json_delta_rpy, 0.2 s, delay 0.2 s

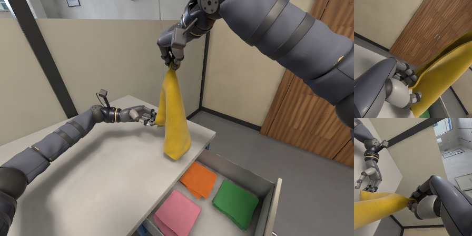R 588 85 1189, 50 -1 -87, 38 90 21, 0, tips 17 46 122, 17 60 127, 3 54 125, -12 49 122, -28 50 109. L 596 174 968, -35 -91 -24, -93 36 -1, 25, tips 15 -27 124, 21 -67 125, 4 -67 125, -12 -68 122, -27 -69 110. Base. Head 8 34. Camera 138 13 1303, 82 11 -56, 14 -99 0

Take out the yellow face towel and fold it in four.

{"left": {"position": {"x": -1.6, "y": -6.3, "z": -0.8}}}
